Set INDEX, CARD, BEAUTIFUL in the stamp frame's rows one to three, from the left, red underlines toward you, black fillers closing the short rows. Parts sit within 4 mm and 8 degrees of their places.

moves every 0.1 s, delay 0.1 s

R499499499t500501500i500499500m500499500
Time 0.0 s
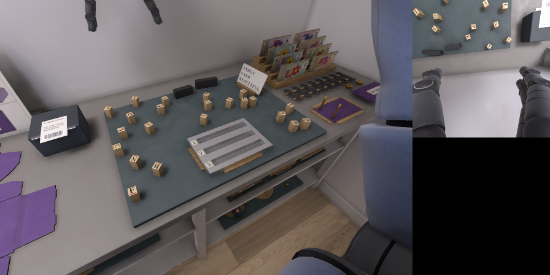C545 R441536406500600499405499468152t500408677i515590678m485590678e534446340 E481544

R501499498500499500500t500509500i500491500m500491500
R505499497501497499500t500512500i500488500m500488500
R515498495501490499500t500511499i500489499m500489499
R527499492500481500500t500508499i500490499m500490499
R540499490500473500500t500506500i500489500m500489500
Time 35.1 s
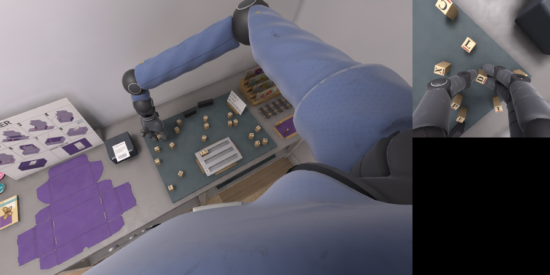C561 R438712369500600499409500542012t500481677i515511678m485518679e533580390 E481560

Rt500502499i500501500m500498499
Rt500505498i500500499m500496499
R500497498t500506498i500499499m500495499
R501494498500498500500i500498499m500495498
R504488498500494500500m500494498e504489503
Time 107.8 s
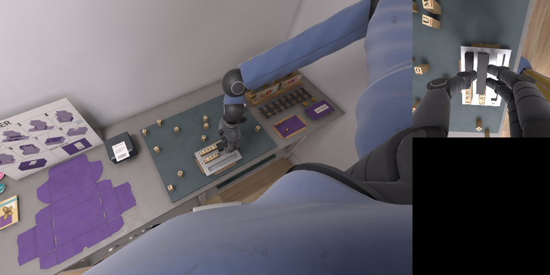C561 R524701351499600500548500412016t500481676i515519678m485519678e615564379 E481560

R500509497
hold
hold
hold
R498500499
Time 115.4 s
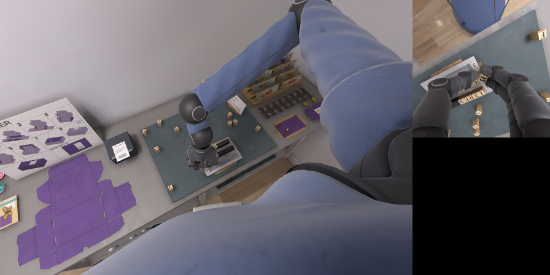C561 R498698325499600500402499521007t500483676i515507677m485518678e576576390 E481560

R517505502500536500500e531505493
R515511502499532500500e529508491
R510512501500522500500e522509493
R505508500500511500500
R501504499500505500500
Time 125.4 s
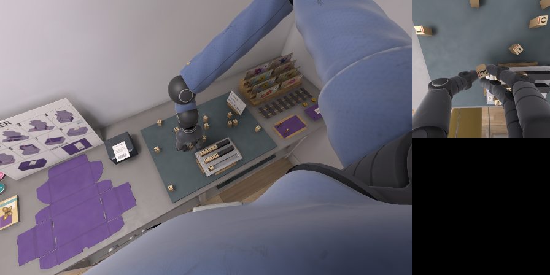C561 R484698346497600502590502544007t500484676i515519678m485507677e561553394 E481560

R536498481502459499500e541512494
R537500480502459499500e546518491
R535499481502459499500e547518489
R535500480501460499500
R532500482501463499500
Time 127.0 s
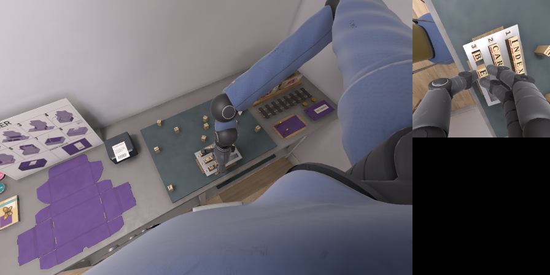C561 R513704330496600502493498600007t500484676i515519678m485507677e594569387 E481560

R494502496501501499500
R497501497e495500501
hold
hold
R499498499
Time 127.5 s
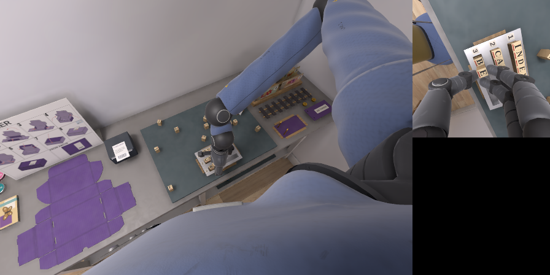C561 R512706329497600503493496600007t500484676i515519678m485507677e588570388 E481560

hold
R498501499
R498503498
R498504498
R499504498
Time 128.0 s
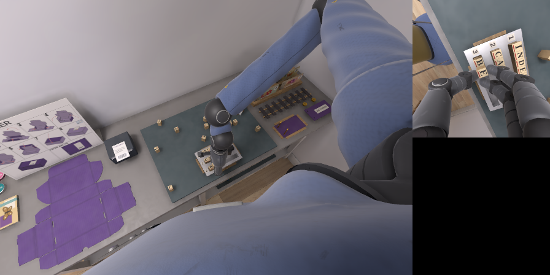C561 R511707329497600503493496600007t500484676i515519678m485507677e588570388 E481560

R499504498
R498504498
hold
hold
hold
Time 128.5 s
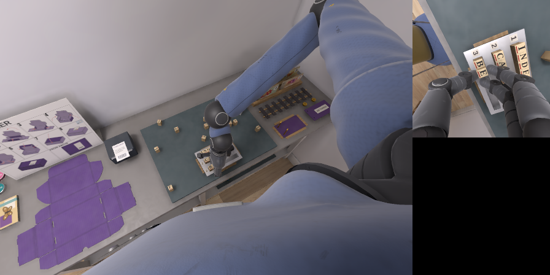C561 R511709329497600503493496600007t500484676i515519678m485507677e587573388 E481560

Rt500501500i500496499
Rt500499500i500499500
Rt500499500i500502500m500502500
Rt500498500i500503500m500503500
Rt500497500i500504500m500505500
Rt500495500i500504500m500510501
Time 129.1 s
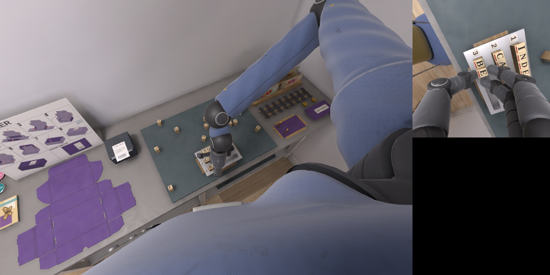C561 R511709329497600503493496600011t500481677i515521679m485509677e587573388 E481560

Rt500497500m500510501
Ri500503500m500508501
Ri500503500
Ri500503500
Ri500503500m500501500
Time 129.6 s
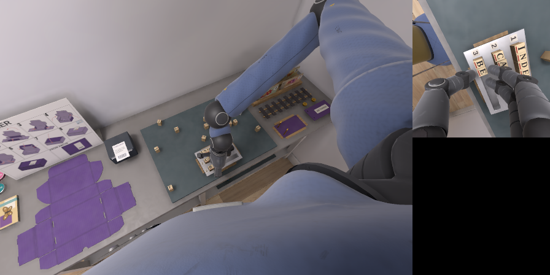C561 R511709329497600503493496600021t500478677i515523678m485520678e587573388 E481560

R499498499i500503500
R499495499
R500491499i500503501
R500485500500501500500t500498500i500501501m500502501
R499477503500503500500i500498500m500502500
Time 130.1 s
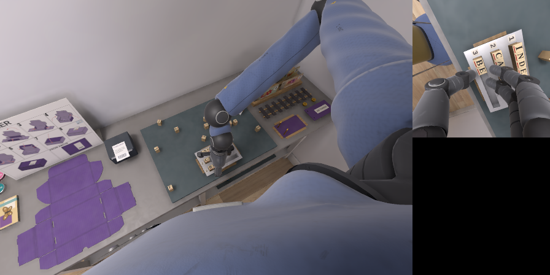C561 R511707329497600503493496600023t500478677i515526678m485520678e587571388 E481560

R496477514500511500500i500496500
R494486528499521500500m500501500e513479499
R492494541498530500500
R491497551498536500500
R490499556499539500500
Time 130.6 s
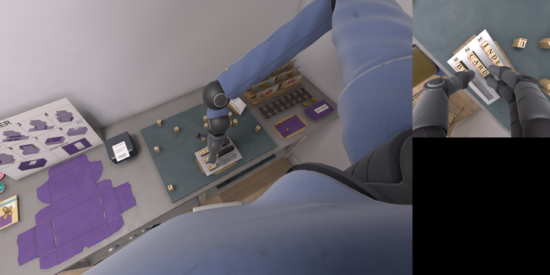C561 R508699344497600502529498596024t500476677i515523678m485522678e592562389 E481560

R490499557499541500500
R489498557499541500500e506496498
R489498556499540500500e503498499
R489498556500541500500e501500500
R490499557500542500500e497502501
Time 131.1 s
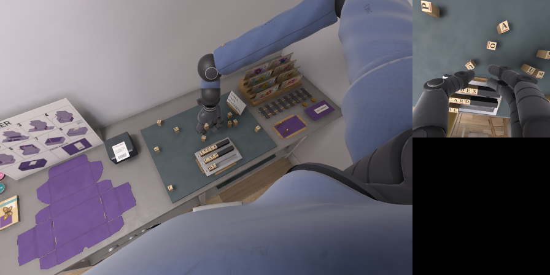C561 R502700378499600500591501541024t500476677i515523678m485522678e595559387 E481560

R490500553500538500500
R491501546500533500500
R493503533501524500500
R496505519501514500500
R498504507501506500500
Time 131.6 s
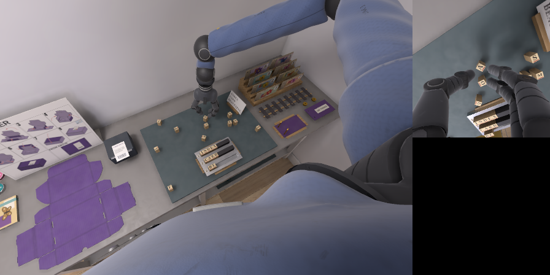C561 R499700399500600499600500491024t500476677i515523678m485522678e592561388 E481560

R499501501501502500500
hold
hold
R499503499
R499508499
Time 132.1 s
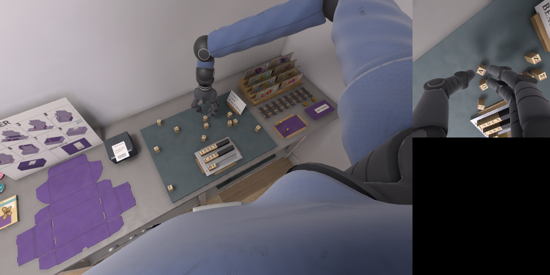C561 R498702401500600500599500488024t500476677i515523678m485522678e592562388 E481560

R499513499
R500516499t500505500i500495500m500496500
R500515499m500495500
R499512498t500505500i500495500m500495500
R499507498t500505500i500494500m500495500
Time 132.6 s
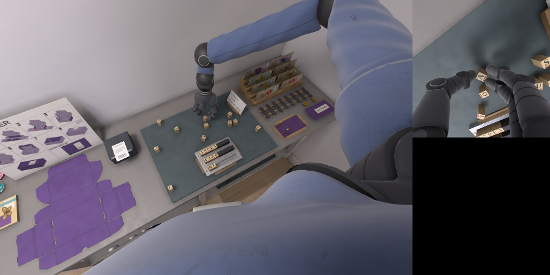C561 R498710401500600499599500488015t500480677i515518678m485519678e590567388 E481560

R499503499t500501500i500495500m500499500
Ri500494500
Ri500494500
Ri500494500
Rt500502499i500499499m500498499
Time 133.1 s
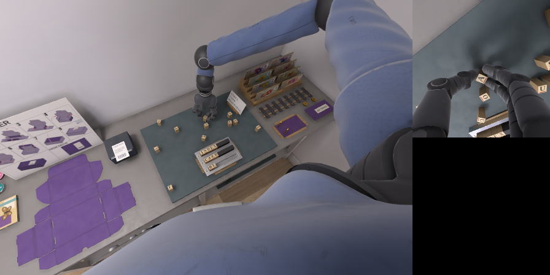C561 R498711401500600500599500488011t500481677i515511678m485518679e589568388 E481560

Rt500505498i500499498m500496498
R500495498t500506498i500499499m500495499
R500489498500501500500i500498499
R500476496m500495499e505487500
R502466490500502500500m500494498e507480500
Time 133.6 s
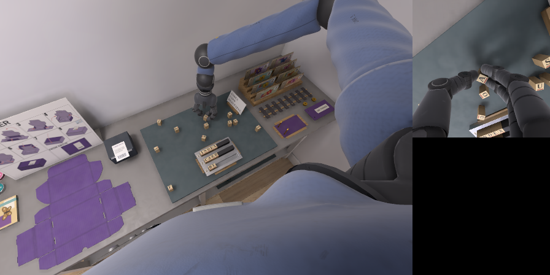C561 R499709400500600500599500487008t500483676i515508677m485519679e590567388 E481560

R505464475500506499500m500493498
R509471461500509499500
R511482449500512500500
R513492443500514500500
R514498439499514500500e513507494
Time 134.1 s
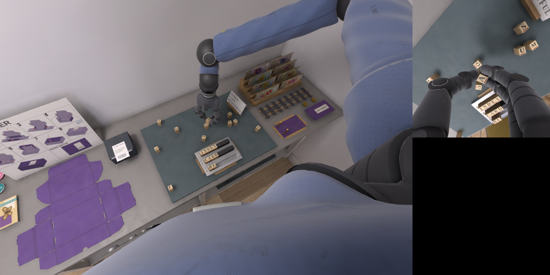C561 R503695382499600501596501472007t500483676i515508677m485518679e598560386 E481560

R514500438499514500500
R513500438499514500500
R513501438499514499500
R513505441499514499500e502516497
R512511445499513500500e500519496
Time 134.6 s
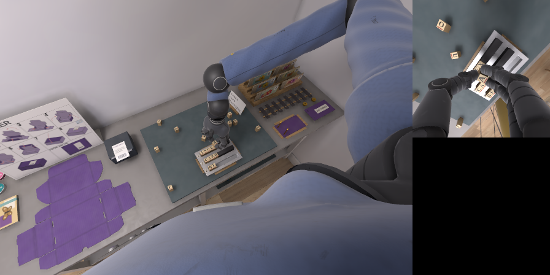C561 R510695350500600500585500448007t500483676i515508677m485518679e603566384 E481560

R509518456499510500500
R506522469499507500500
R503518483
R501510494
hold
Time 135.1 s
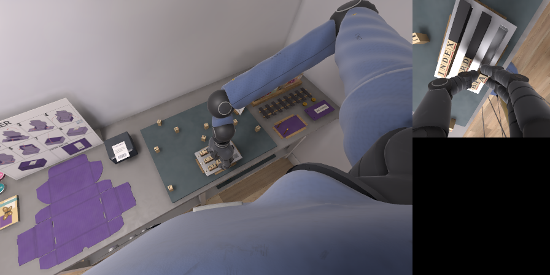C561 R514705333500600499577500437007t500483676i515508677m485518679e601578382 E481560

hold
hold
R498500499499500499500
R497502499496498498500
R495503500494497497500
R496503500496497497500
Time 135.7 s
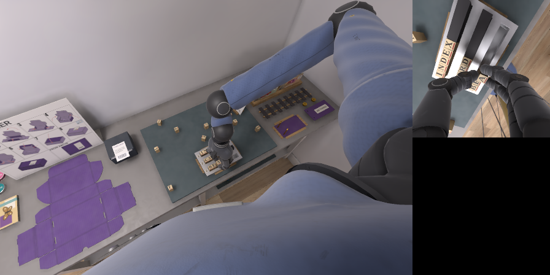C561 R514706333501600496578497438007t500483676i515508677m485518679e600578383 E481560

R497504499
R498504498
R499504498
hold
R499500498
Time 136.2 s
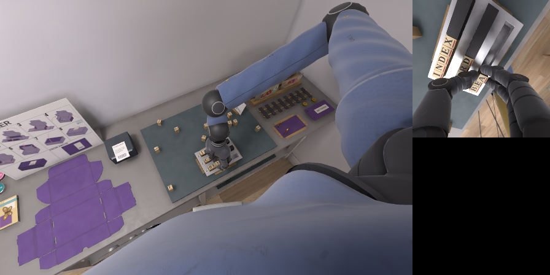C561 R513709333504600493580493440007t500483676i515508677m485518679e597580383 E481560

Rt500503499m500493497
hold
hold
Rt500502500m500496499
R500499499t500501500m500500501
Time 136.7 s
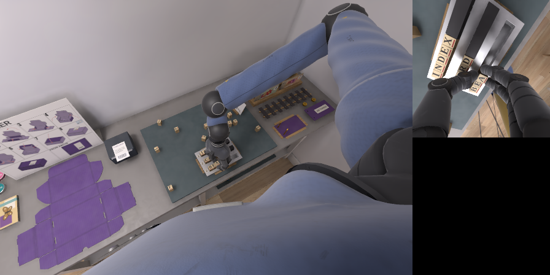C561 R513709333504600493580493440007t500483676i515508677m485518678e597580383 E481560

Rt500499500i500502500m500502500
Rt500497500i500503500m500503500
Rt500496499i500505500m500503499
Rt500495500i500509501m500504500
Rt500494500i500509501m500501499
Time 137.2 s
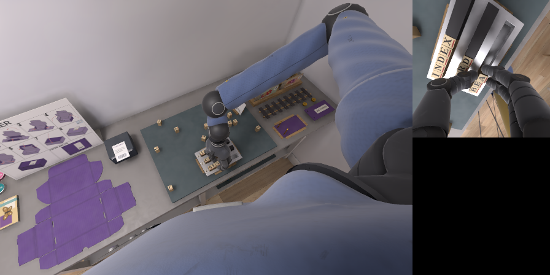C561 R513709333504600493580493440012t500481676i515510676m485521679e597580383 E481560

Rt500494501i500508501m500499500
Rt500494501
R499498499t500494502
R498496500t500494502
R498492500500501500500t500494502
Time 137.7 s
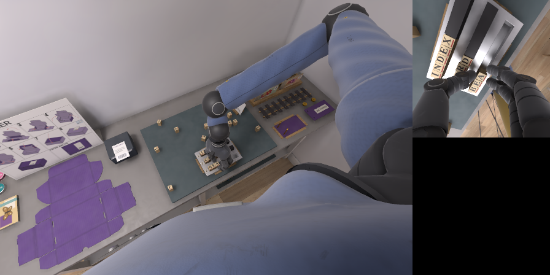C561 R513709333504600493580493440020t500478676i515520678m485522679e597580383 E481560

R498485502500504500500t500493501i500502500m500501499
R497478504501510500500t500493501e505483502
R495477508501518499500
R493485512501527498500t500503499m500501500
R491493516502534498500t500505499
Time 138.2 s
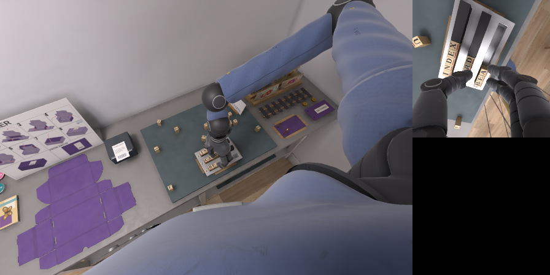C561 R512701335503600493570493428029t500470677i515522678m485522678e598574384 E481560

R491498517502538498500
R491499517502539498500t500503500e502500499
R490499518503539499500e501500499
R489498518503539499500e501499500
R490499517502538499500
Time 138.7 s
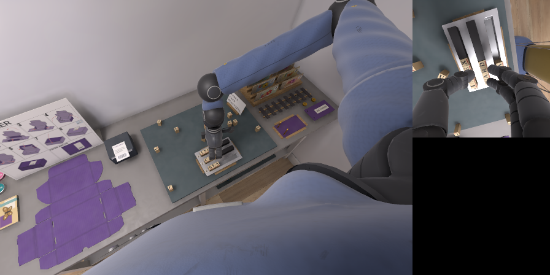C561 R507700345502600495507495400024t500476677i515522678m485522678e598574385 E481560

R490498517502539499500
R491499517502539499500
R491499518502540499500e501503499
R491499517502539500500e501501499
R491499517502539500500e501502499
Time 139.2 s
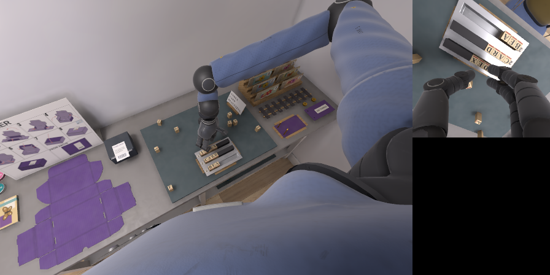C561 R502699355501600497438498421024t500476677i515522678m485522678e597575385 E481560

R490498517502539500500e501504499
R491499516502536500500e500504499
R492502514502532500500
R493504511502525500500
R496505506501515501500
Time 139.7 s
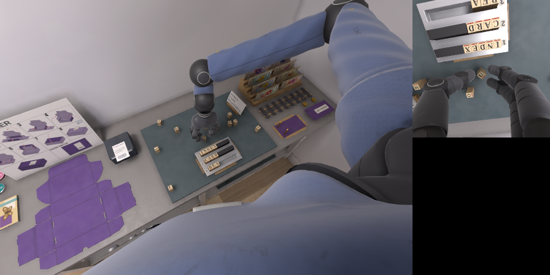C561 R498700364500600499402500479024t500476677i515522678m485522678e595577385 E481560

R498504502501507501500
hold
hold
hold
hold
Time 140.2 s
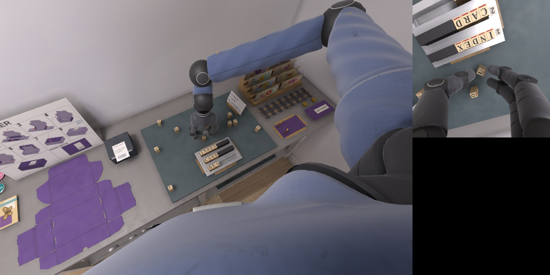C561 R497702366500600500400500493024t500476677i515522678m485522678e595579384 E481560

R499503499
R500508500
R500513499
R499515499t500504500i500497500m500497500
R499515499t500505500i500496500m500496500
R499513499500500500500t500505500i500496500m500496500
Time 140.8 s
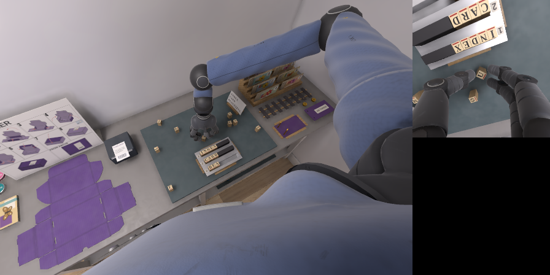C561 R497708367500600500400500493023t500477677i515522678m485522678e595582384 E481560

R499508499t500505500i500496500m500496500
R500503499t500505500i500496500m500496500e501499500
Rt500499500i500496500m500501500e501498500
R499499499t500499500i500496500m500501500
Ri500496500
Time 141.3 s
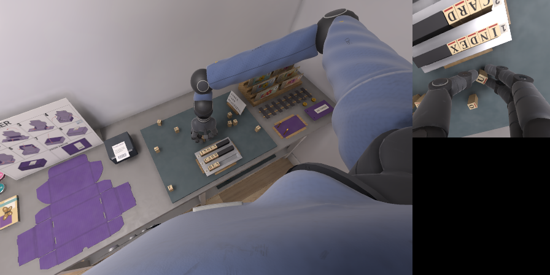C561 R497712367500600500400500493013t500482677i515516678m485519678e594584383 E481560

Ri500496500
Ri500496500
Ri500496500
Ri500495500
Rt500504498i500499499m500497499
